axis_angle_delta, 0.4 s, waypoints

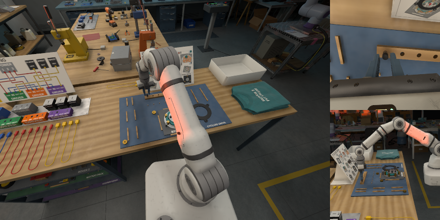R 679 204 61, 0 0 -100, 30 -95 0, 22. Base. Head -6 52. Camera -1 142 708, 61 -7 -79, -11 -99 0

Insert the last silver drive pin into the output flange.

position: 0.0 0.0 -1.1; rotation: 0.34 -0.94 -0.04 0.1
base: 0.0 0.0 0.0
